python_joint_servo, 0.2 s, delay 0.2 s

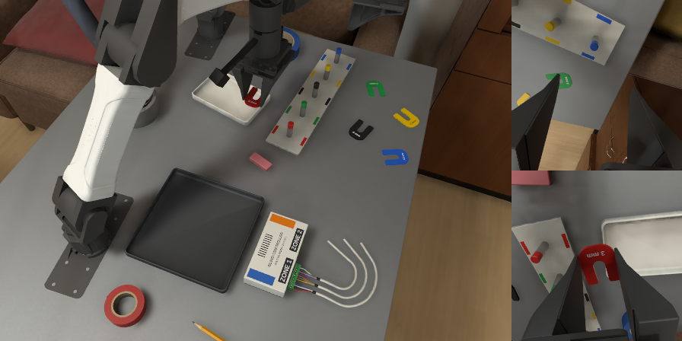R joints 63 38 64 79 91 -16, 251 41 81, 2 -1 -100, -98 20 -2, 37. L joints -1 24 73 82 88 0, 398 297 132, 2 -4 -100, -1 100 -4, 75. Camera 411 -508 675, -15 54 -83, 96 29 2
right.servo_j([1.099, 0.656, 1.110, 1.374, 1.592, -0.271])
right.gripper.move(0.037)
left.servo_j([-0.010, 0.422, 1.266, 1.437, 1.534, 0.006])
left.gripper.move(0.075)

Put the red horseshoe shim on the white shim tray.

right.servo_j([1.253, 0.735, 1.073, 1.342, 1.596, -0.118])
right.gripper.move(0.027)
